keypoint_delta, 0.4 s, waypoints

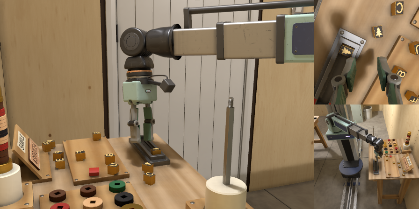R -36 288 827, 5 97 -22, -66 -14 -74, 33. Base. Camera 1140, 0 24 97, 100 0 0

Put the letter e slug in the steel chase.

R493496444388482594454508567 B500500500
